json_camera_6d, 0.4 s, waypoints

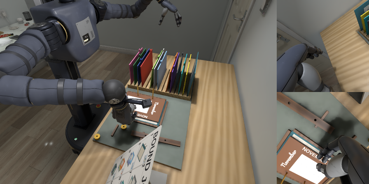R -19 79 667, 30 -13 95, -16 97 18, 7, tips 15 36 124, 23 58 126, 6 57 126, -10 40 64, -21 38 58. L 196 -433 998, 2 76 65, -96 -18 23, 96, tips 15 12 123, 21 -106 124, 4 -106 125, -12 -107 122, -28 -104 102. Base. Camera 578, -2 -76 -65
{"right": {"position": [-0.019, 0.079, 0.667], "rotation": [0.941, 0.208, -0.268, -0.164, 0.970, 0.180], "gripper": 0.007, "thumb": [0.015, 0.036, 0.124], "index": [0.023, 0.058, 0.126], "middle": [0.006, 0.057, 0.126], "ring": [-0.010, 0.040, 0.064], "little": [-0.021, 0.038, 0.058]}, "left": {"position": [0.196, -0.433, 0.998], "rotation": [-0.290, 0.630, -0.720, -0.957, -0.177, 0.231], "gripper": 0.096, "thumb": [0.015, 0.012, 0.123], "index": [0.021, -0.106, 0.124], "middle": [0.004, -0.106, 0.125], "ring": [-0.012, -0.107, 0.122], "little": [-0.028, -0.104, 0.102]}, "base": [0.000, 0.000, 0.000]}

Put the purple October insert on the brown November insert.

{"right": {"position": [-0.018, 0.072, 0.667], "rotation": [0.950, 0.186, -0.249, -0.152, 0.977, 0.150], "gripper": 0.007, "thumb": [0.015, 0.036, 0.124], "index": [0.023, 0.058, 0.126], "middle": [0.006, 0.057, 0.126], "ring": [-0.010, 0.040, 0.066], "little": [-0.021, 0.039, 0.059]}, "left": {"position": [0.196, -0.433, 0.998], "rotation": [-0.290, 0.630, -0.720, -0.957, -0.177, 0.231], "gripper": 0.096, "thumb": [0.015, 0.012, 0.123], "index": [0.021, -0.106, 0.124], "middle": [0.004, -0.106, 0.125], "ring": [-0.012, -0.107, 0.122], "little": [-0.028, -0.104, 0.102]}, "base": [0.000, 0.000, 0.000]}
